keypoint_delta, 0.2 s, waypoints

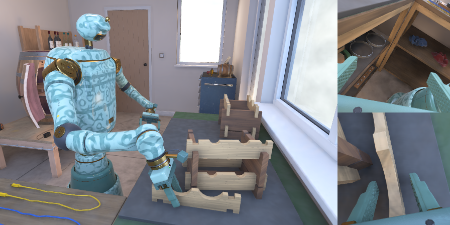R 30 449 545, 42 90 -8, -19 0 -98, 49. L -119 497 1260, 4 36 -93, -97 -20 -12, 110. Base. Camera 487, 0 30 95, 100 -1 0

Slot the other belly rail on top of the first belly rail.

R501500500 L500500500 B500500500
